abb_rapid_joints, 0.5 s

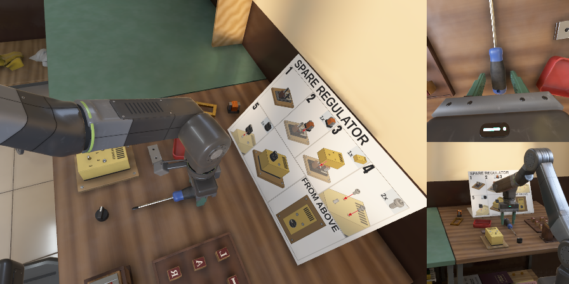R joints 72 48 67 0 65 17, 182 -585 760, 0 0 -100, 100 1 0, 56. Torso joints 274. Camera -70 -470 1363, 52 -27 -81, -30 -95 12
MoveAbsJ [72.0,47.9,66.6,0.2,65.5,17.3], vmax, fine, tool0;
g_MoveTo 55.9;
Set_torso [274.1];

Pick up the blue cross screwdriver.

MoveAbsJ [71.9,47.7,67.0,0.0,64.9,17.3], vmax, fine, tool0;
g_MoveTo 0.0;
